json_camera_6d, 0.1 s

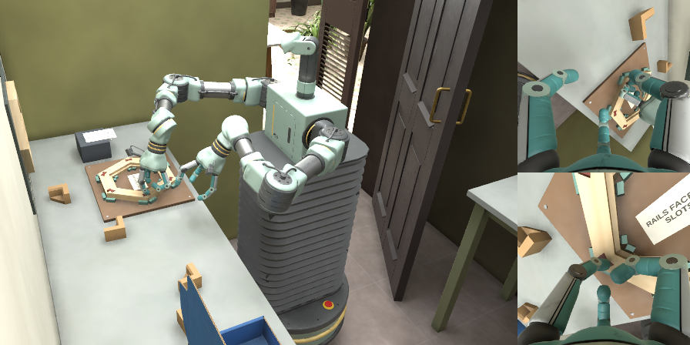R -378 64 1632, -28 91 31, 64 -6 76, 11, tips 0 3 143, 16 9 108, -17 10 108. L -217 42 1546, -62 71 33, -68 -28 -68, 83, tips 0 49 146, 43 -25 146, -43 -25 147. Base. Camera 1013, 5 -84 -55
{"right": {"position": [-0.378, 0.064, 1.632], "rotation": [-0.712, -0.415, 0.567, 0.645, -0.065, 0.762], "gripper": 0.011, "thumb": [0.000, 0.003, 0.143], "index": [0.016, 0.009, 0.108], "middle": [-0.017, 0.010, 0.108]}, "left": {"position": [-0.217, 0.042, 1.546], "rotation": [0.396, 0.642, -0.656, -0.678, -0.277, -0.681], "gripper": 0.083, "thumb": [0.000, 0.049, 0.146], "index": [0.043, -0.025, 0.146], "middle": [-0.043, -0.025, 0.147]}, "base": [0.000, 0.000, 0.000]}

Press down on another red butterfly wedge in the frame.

{"right": {"position": [-0.377, 0.080, 1.646], "rotation": [-0.711, -0.415, 0.568, 0.652, -0.088, 0.753], "gripper": 0.010, "thumb": [0.000, -0.002, 0.148], "index": [0.016, 0.009, 0.108], "middle": [-0.016, 0.010, 0.109]}, "left": {"position": [-0.218, 0.043, 1.546], "rotation": [0.397, 0.641, -0.657, -0.679, -0.277, -0.680], "gripper": 0.082, "thumb": [0.000, 0.050, 0.146], "index": [0.043, -0.025, 0.147], "middle": [-0.043, -0.025, 0.147]}, "base": [0.000, 0.000, 0.000]}
